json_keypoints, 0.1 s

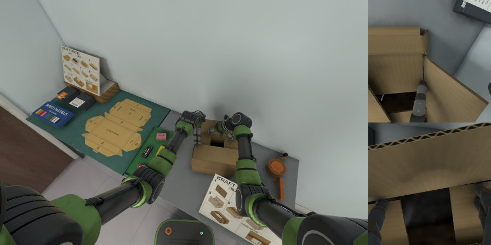R 622 -182 203, 17 -4 -98, -21 -98 1, 126, tips 0 -73 146, 12 74 146, -12 75 146. L 654 -74 219, 8 -27 -96, 97 -21 14, 126, tips 0 93 134, 12 -100 130, -12 -103 128. Base. Camera 109 3 1031, 59 3 -81, 6 -100 0
{"right": {"points": [602.1, -177.0, 320.9, 637.7, -110.9, 202.2, 607.0, -253.7, 203.2], "thumb": [0.0, -73.5, 146.2], "index": [11.5, 74.3, 146.4], "middle": [-11.5, 75.0, 146.1]}, "left": {"points": [645.3, -40.9, 334.1, 725.2, -89.0, 229.0, 583.7, -58.6, 209.1], "thumb": [0.0, 92.5, 133.8], "index": [11.5, -100.5, 129.8], "middle": [-11.5, -102.9, 128.3]}, "base": [0.0, 0.0, 0.000]}

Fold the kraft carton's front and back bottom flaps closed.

{"right": {"points": [599.0, -176.6, 319.4, 634.8, -110.2, 200.9, 603.6, -253.0, 201.6], "thumb": [0.0, -75.1, 145.5], "middle": [-11.5, 71.8, 147.3]}, "left": {"points": [645.8, -41.2, 337.7, 725.4, -89.8, 232.6, 583.9, -59.2, 212.9], "thumb": [0.0, 100.5, 128.8], "index": [11.5, -97.5, 131.9], "middle": [-11.5, -102.6, 128.9]}}
